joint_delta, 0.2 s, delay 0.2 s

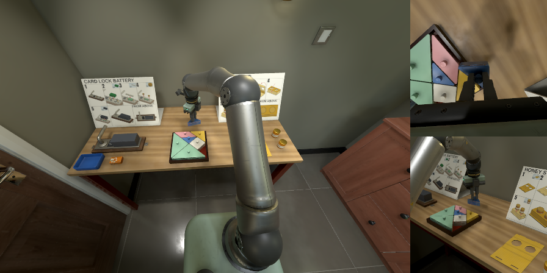R joints -5 42 19 76 -14 65 -34, 628 178 109, 0 0 -100, 87 -50 0, 14. Torso joints 442. Camera 10 145 651, 66 -4 -75, -6 -100 0

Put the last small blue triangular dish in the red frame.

R592392593700474430196486
